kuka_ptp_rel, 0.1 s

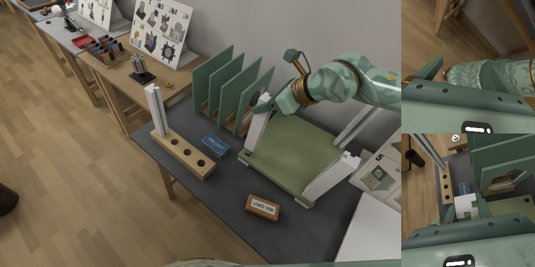R joints 74 60 -82 112 -123 54 -5, 504 -191 1083, 45 46 -77, 71 -70 1, 36. L joints -44 34 0 77 -58 51 -119, 110 351 746, 54 -57 -62, -41 -82 40, 110. Torso joints 445. Base. Head -2 52. Camera 109 -3 1475, 61 -3 -79, -4 -100 0

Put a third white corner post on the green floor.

R: PTP_REL {A1 -0.21, A2 -0.01, A3 -0.04, A4 -0.03, A5 -0.14, A6 -0.19, A7 0.08}
R: GRIP(25.6)
